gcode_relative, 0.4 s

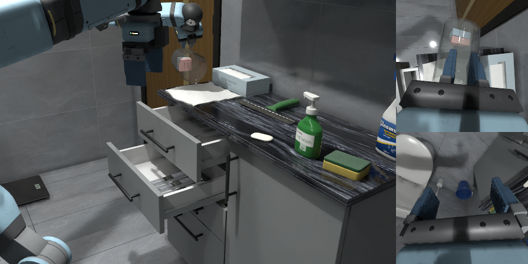R 584 80 1116, 0 0 -100, 0 100 0, 94. L 475 844 1031, -28 66 -69, 85 51 14, 22. Camera 866 -672 1331, -20 89 -40, 97 22 1

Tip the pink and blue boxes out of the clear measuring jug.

T1 G91 G1 X0.0 Y0.1 Z0.0
T2 G91 G1 X13.9 Y-25.2 Z-0.4 A8.6 B4.8 C2.2 S0.0
